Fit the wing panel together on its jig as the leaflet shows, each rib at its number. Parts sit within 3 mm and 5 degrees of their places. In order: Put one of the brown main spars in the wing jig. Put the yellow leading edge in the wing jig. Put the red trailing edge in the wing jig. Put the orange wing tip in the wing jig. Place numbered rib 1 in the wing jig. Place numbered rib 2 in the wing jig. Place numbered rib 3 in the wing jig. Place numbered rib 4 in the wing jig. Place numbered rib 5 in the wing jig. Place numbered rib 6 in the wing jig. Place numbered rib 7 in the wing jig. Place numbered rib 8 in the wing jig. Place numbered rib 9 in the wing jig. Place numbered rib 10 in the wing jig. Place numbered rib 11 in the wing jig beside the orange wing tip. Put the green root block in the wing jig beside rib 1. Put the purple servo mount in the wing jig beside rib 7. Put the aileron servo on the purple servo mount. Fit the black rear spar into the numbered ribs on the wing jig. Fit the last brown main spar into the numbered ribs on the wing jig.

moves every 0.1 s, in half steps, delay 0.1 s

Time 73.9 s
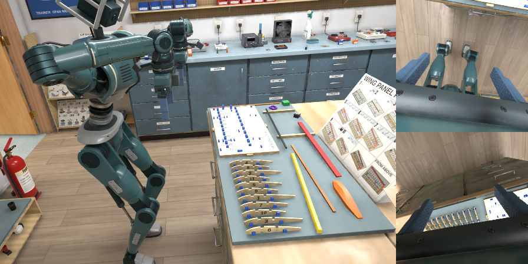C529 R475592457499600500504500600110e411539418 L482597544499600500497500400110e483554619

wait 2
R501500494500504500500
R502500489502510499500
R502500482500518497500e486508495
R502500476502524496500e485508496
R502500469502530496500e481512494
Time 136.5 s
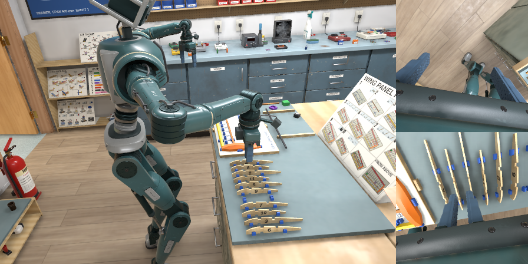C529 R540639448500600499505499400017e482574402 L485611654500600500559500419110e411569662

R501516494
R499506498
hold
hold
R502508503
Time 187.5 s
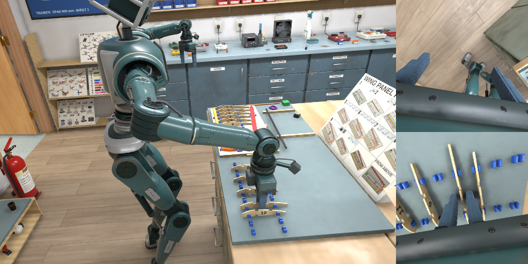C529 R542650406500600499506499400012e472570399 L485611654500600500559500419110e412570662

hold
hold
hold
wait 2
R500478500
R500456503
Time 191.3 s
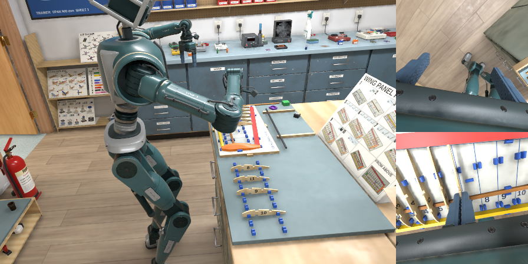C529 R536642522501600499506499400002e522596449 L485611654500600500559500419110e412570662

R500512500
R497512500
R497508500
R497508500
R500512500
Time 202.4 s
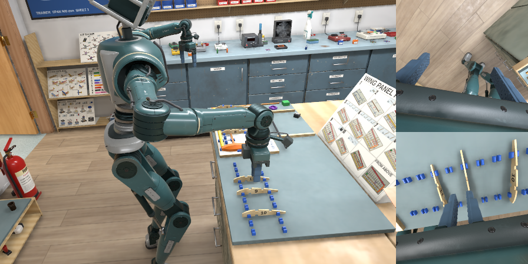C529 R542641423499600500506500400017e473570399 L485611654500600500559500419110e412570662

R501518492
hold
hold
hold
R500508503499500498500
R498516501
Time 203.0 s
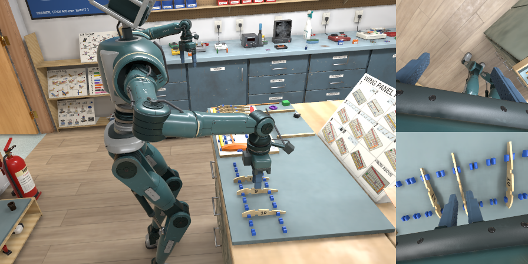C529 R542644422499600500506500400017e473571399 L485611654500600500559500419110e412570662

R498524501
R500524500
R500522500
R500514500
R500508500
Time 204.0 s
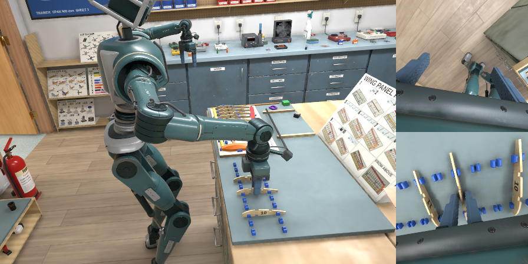C529 R542650422499600499506499400010e474572399 L485611654500600500559500419110e412570662

hold
hold
hold
R498478501
R498454504
R497440520
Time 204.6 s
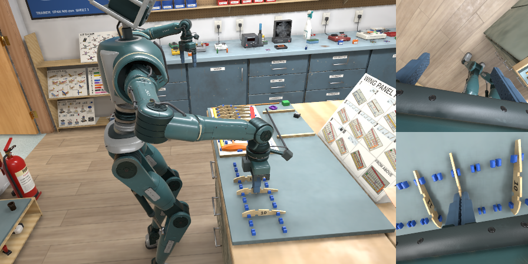C529 R542649422499600499506499400002e474572399 L485611654500600500559500419110e412570662

R498442538
R495458565500500500500
R494474588
R494488601
R492496609
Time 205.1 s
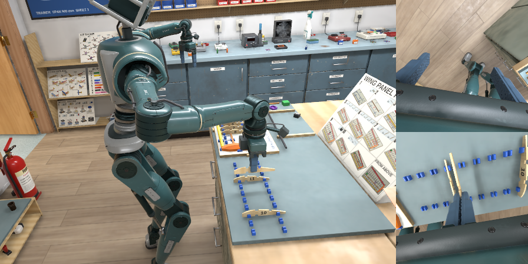C529 R541637434500600498506498400002e475572400 L485611654500600500559500419110e412570662

R493500613e560528526
R493502613
R493500613
R492502612
R492502612
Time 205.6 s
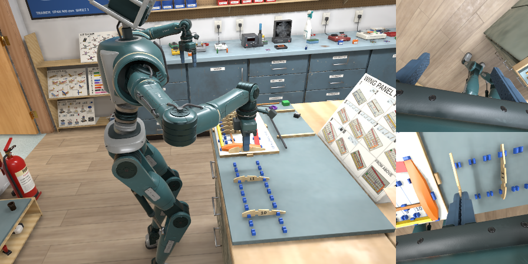C529 R539636464500600498506498400002e491580407 L485611654500600500559500419110e412570662

R492502612501500502500
R492504609
R493506603
R493512593
R496518580
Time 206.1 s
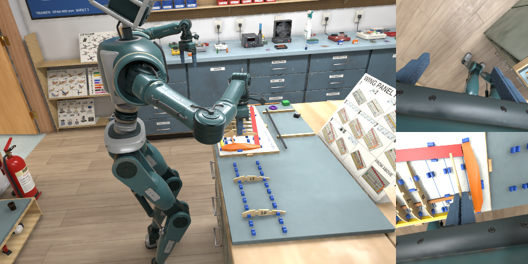C529 R537637492500600498506498400002e509589424 L485611654500600500559501419110e412570662

R497526551
R499528523
R499520506
hold
hold
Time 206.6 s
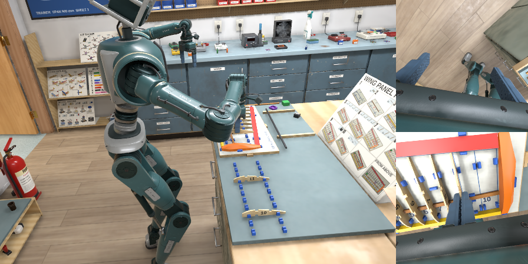C529 R537642504500600499506499400002e515594433 L485611654500600500559500419110e412570662

hold
R500502500
R502504499
R502508499
R500510500
R497510500
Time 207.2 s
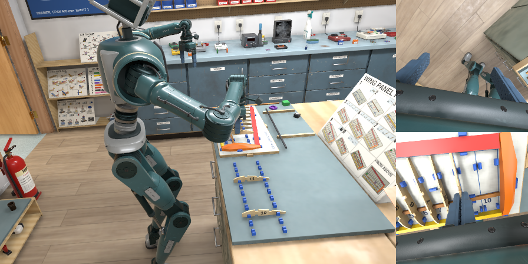C529 R537643504500600499506499400002e514594433 L485611654500600500559500419110e412570662

R497510500e499496496
R497510500
R500510500
R500510500
R500508500
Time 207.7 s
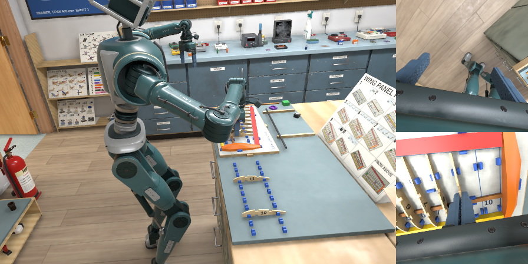C529 R536646504500600499506499400002e514594433 L485611654500600500559500419110e412570662

R500506500
hold
hold
R500500500500500500512
hold
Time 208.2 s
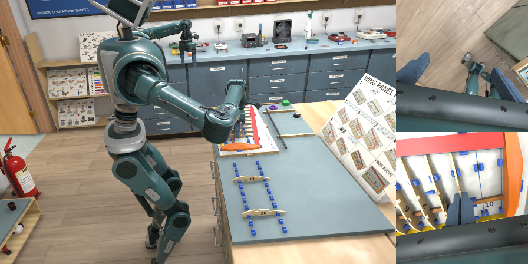C529 R536647504500600499506499400002e514595433 L485611654500600500559500419110e412570662

hold
hold
hold
hold
R500480500
R500460493
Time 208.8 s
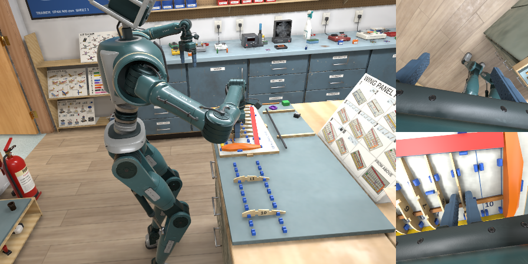C529 R536647504500600499506499400014e514595433 L485611654500600500559500419110e412570662

R503454466
R504466438500500500503
R505478415
R507490404
R507496397
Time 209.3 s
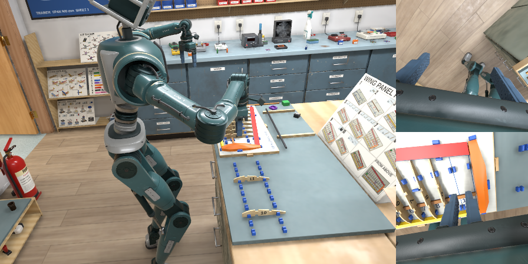C529 R537638490500600499506499400014e509589424 L485611654500600500559500419110e412570662

R506500392
R506500392
R509500393
R509498393
R506500392
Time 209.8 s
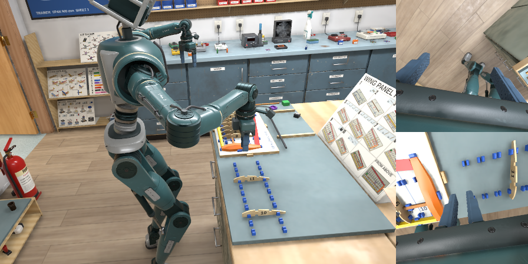C529 R539638462500600499506499400017e491581407 L485611654500600500559500419110e412570662

R508500391
R508500391
R507498394
R506500392
R506500392
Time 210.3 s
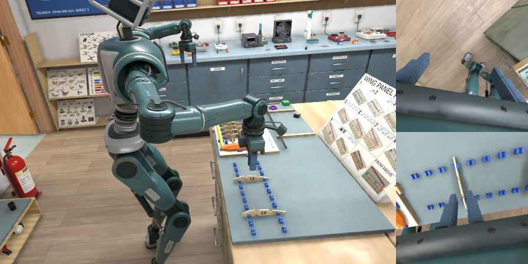C529 R541638434499600499506499400017e476572400 L485611654500600500559500419110e412570662

R507500394
R508502398
R506506402
R505514415
R503520426
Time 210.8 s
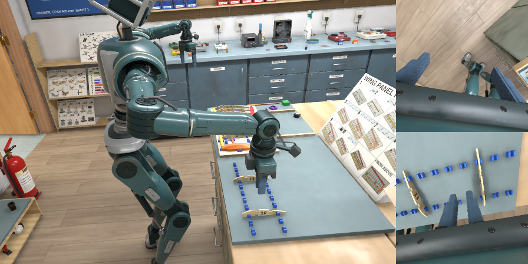C529 R542639407499600499506499400017e470568398 L485611654500600500559500419110e412570662

R503526453
R502526479
R502518496
hold
hold
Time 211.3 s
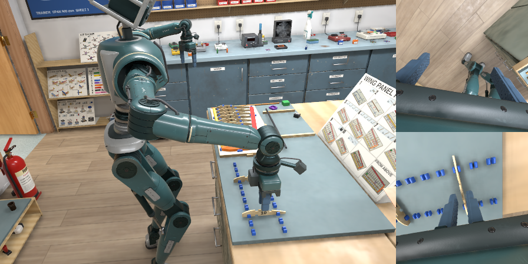C529 R543644398499600499506499400017e471569399 L485611654500600500559500419110e412570662

hold
R500506500
R500514500502502499500
R500524500
R500526500
R500522500
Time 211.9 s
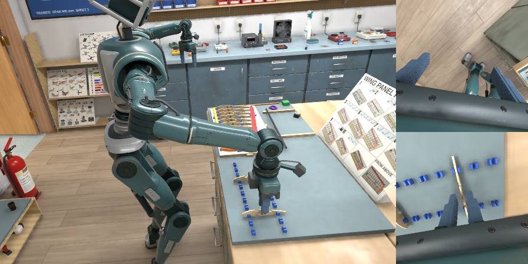C529 R543647398500600500505500400017e471569399 L485611654500600500559500419110e412570662

R500514500
hold
R502502499
R502500499500500500483
hold
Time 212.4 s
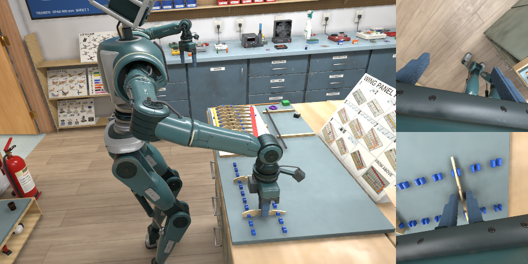C529 R543650398500600500505500400017e472570399 L485611654500600500559500419110e412570662

hold
hold
hold
hold
R498478501
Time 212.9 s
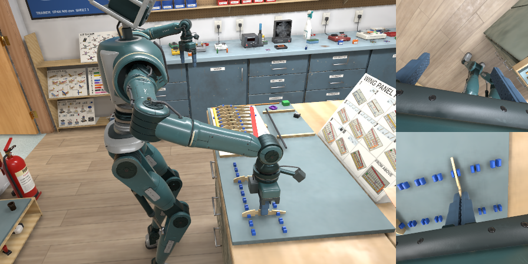C529 R543650398500600500505500400002e472570399 L485611654500600500559500419110e412570662

R498454504
R497438520
R496440540
R495454565
R494472588
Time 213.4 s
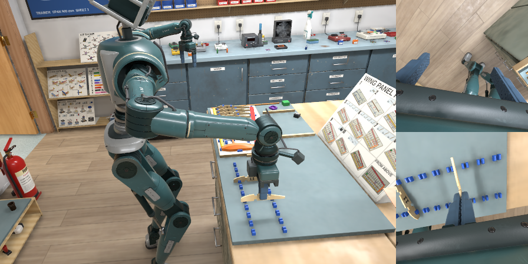C529 R542638404500600500505500400002e469568398 L485611654500600500559500419110e412570662

R495486602
R494496611500498500500
R494500615
R493500616
R494500615
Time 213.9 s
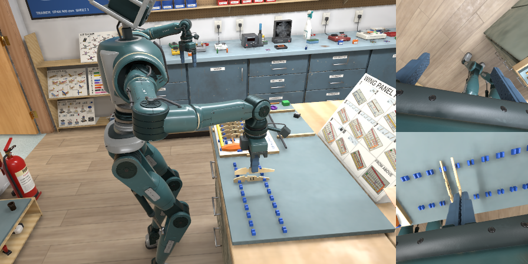C529 R541635432500600499506499400002e473570399 L485611654500600500559500419110e412570662

R493500616e556530519
R493500616e560528526
R494500615
R493502616
R494500615
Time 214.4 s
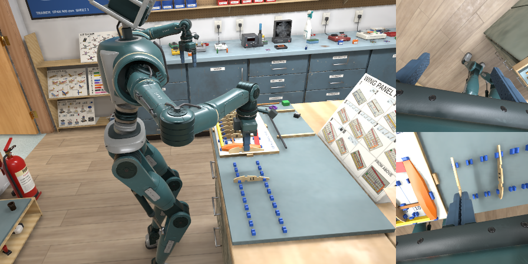C529 R539635462500600499506499400002e488578405 L485611654500600500559500419110e412570662

R494502611
R493506606
R494512598
R495518582
R497526554503500500500
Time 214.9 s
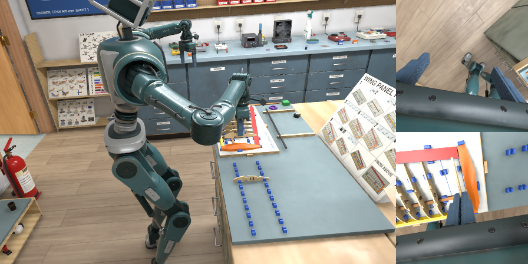C529 R538637490501600499506499400002e506588420 L485611654500600500559500419110e412570662

R499528526
R500518507
R498508501500500500500
hold
hold
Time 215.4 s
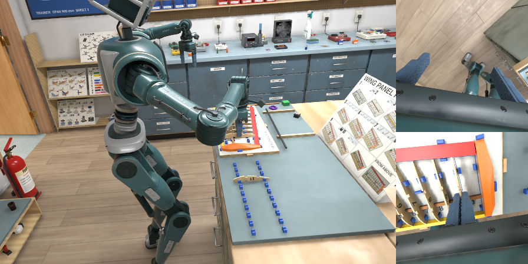C529 R537641495500600500506500400002e509591425 L485611654500600500559500419110e412570662

R499504498498500501500
R499510498496500501500
R500514500
R500514500
R499510498
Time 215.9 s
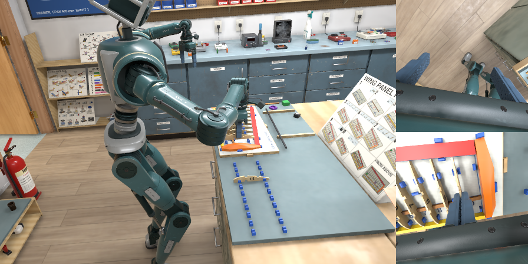C529 R537643495500600498506498400002e510592426 L485611654500600500559500419110e412570662

R497508500
R497510500
R498512501
R500512500
R500508500
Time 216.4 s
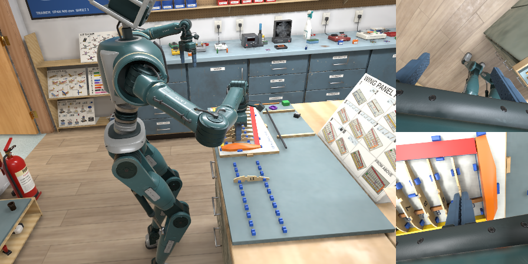C529 R537646495500600498506498400002e509593426 L485611654500600500559500419110e412570662

R500504500
hold
hold
R500500500500500500512
hold
hold
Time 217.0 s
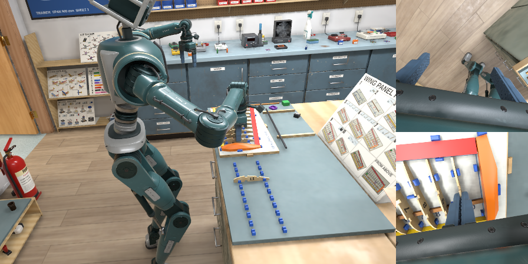C529 R537647495500600498506498400002e509594426 L485611654500600500559500419110e412570662

hold
hold
hold
R502480499
R500462493
R499456468e487468472
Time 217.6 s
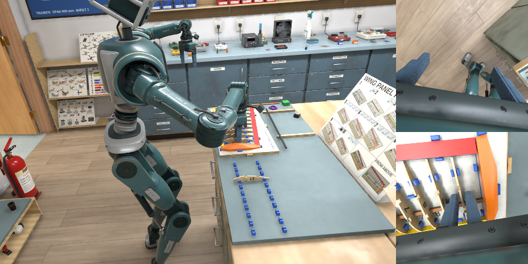C529 R537646495500600498506498400014e509593426 L485611654500600500559500419110e412570662

R500466441500500500503
R499480420
R499490407
R497496401
R500498397
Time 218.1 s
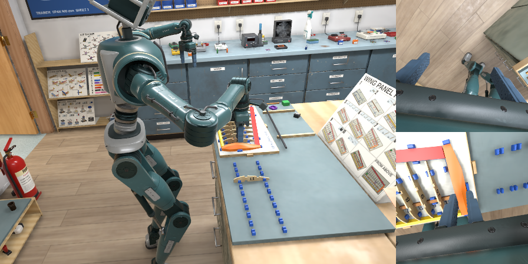C529 R537638479500600498506498400017e500585414 L485611654500600500559500419110e412570662

R500498397
R500500397
R499502400
R499504407
R499508417
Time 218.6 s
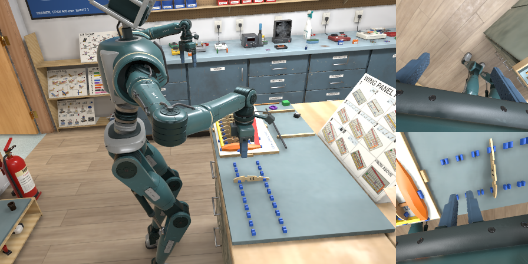C529 R536638452500600498506498400017e482576402 L485611654500600500559500419110e412570662

R499514427501500502500
R499520451
R501524477
R499516496
R500506500
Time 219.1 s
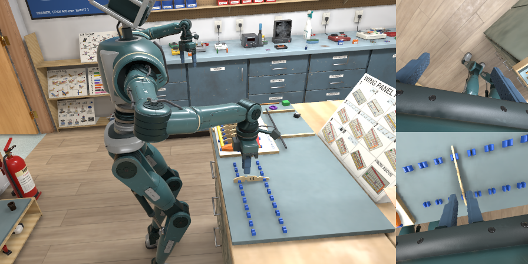C529 R536642437499600499506499400017e474571399 L485611654500600500559500419110e412570662

R500500500
hold
R500502500
R500510500499502498500
R501520502500502497500
R501524502
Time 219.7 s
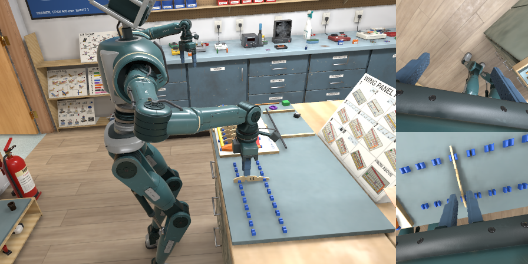C529 R536644437499600499505499400017e474571399 L485611654500600500559500419110e412570662

R500520500
R500512500
hold
hold
R500500500500500500483
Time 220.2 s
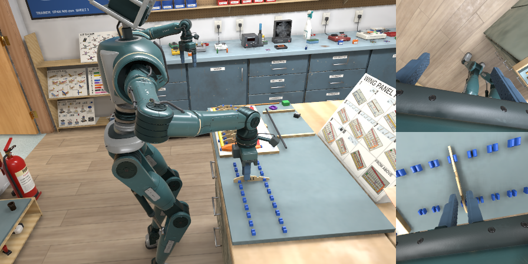C529 R536648437500600499505499400017e474572399 L485611654500600500559500419110e412570662

hold
hold
hold
hold
hold
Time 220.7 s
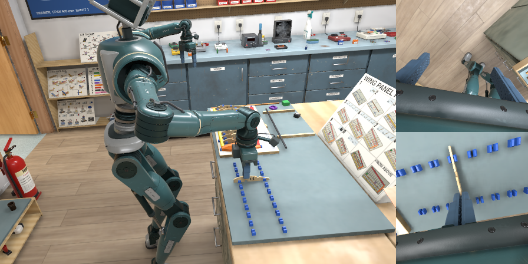C529 R536648437500600499505499400002e474572399 L485611654500600500559500419110e412570662

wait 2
R500476500
R500454503
R497440520
R495442538
R495454565
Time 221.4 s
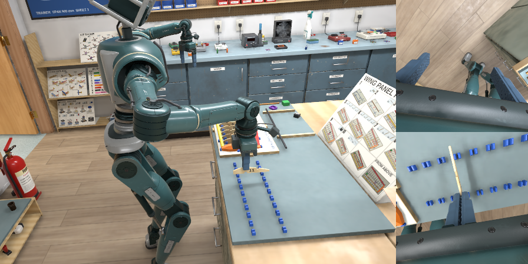C529 R536638440500600499505499400002e473571399 L485611654500600500559500419110e412570662

R494472588
R493486606
R494496611e573536533
R494502611
R494502608
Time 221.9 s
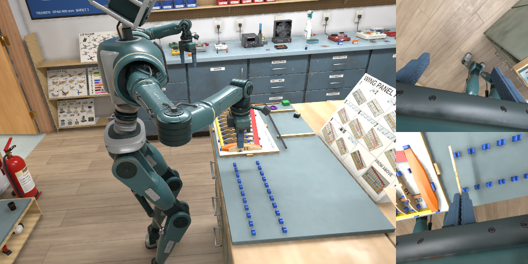C529 R534633464500600499505499400002e486577404 L485611654500600500559501419110e412570662

R493506599
R493510586
R495518558
R498522531
R498516511
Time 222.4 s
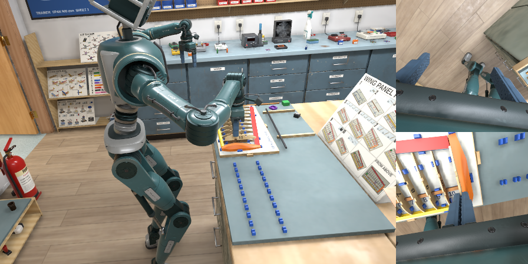C529 R533636485500600499505499400002e503586416 L485611654500600500559500419110e412570662

R500506503
hold
hold
R500504500499498498500
R500508500
R500510500
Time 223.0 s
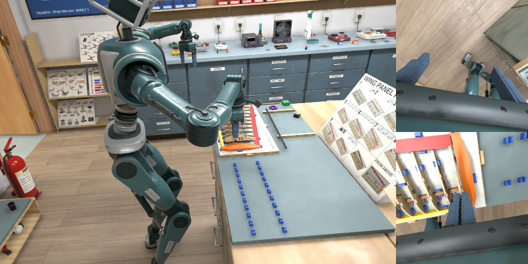C529 R533637486501600499505499400002e503587417 L485611654500600500559500419110e412570662

R502512499
R500514497
R499512498
R499512498
R499512498
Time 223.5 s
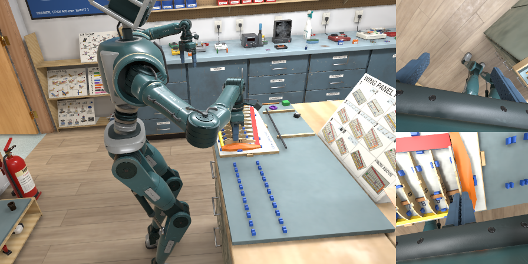C529 R533640486501600499506499400002e503588417 L485611654500600500559500419110e412570662

R499510498
R497508500
R498508501
R500508500
R501506502
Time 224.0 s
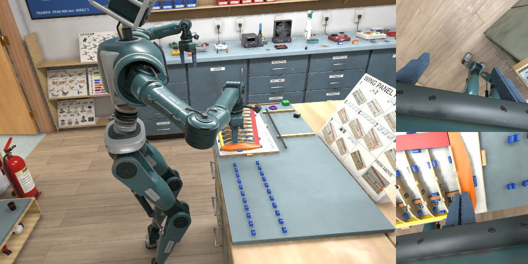C529 R532643485501600499506499400002e502589417 L485611654500600500559500419110e412570662

hold
R500500500
hold
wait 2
R500500500500500500512
hold
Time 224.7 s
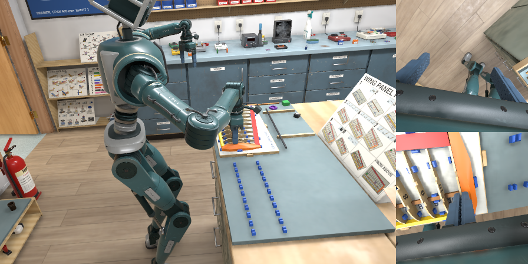C529 R532644486501600499506499400002e502589417 L485611654500600500559500419110e412570662

hold
hold
hold
hold
R500480497
R500458493
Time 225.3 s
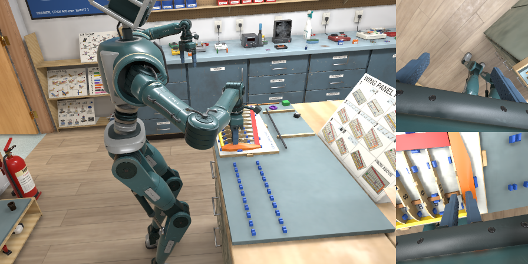C529 R532643486501600499506499400014e502589417 L485611654500600500559500419110e412570662

R502446472
R501446447
R503448426
R504450416501498502500
R503450409
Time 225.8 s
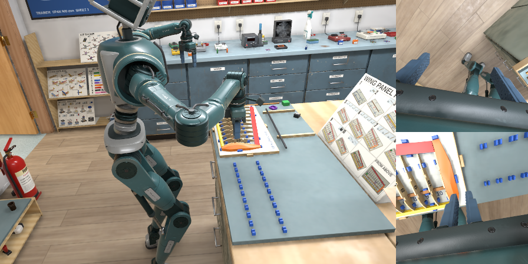C529 R533630473501600499506499400014e496582411 L485611654500600500559500419110e412570662

R505448405
R504448403
R504450406
R504454413500500500500
R504460423
